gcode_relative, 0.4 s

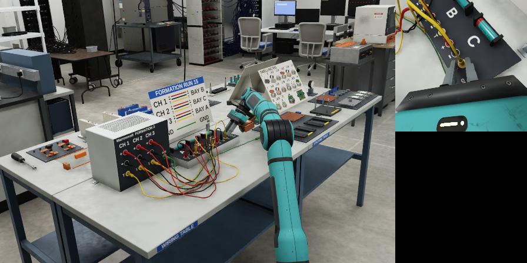R 668 -571 67, 33 58 -75, 87 -50 0, 20. Camera -305 1071 795, 54 -77 -35, -83 -56 -5

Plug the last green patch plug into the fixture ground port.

G91 G1 X-17.1 Y-25.0 Z26.3 A-2.1 B0.4 C0.7 S19.5
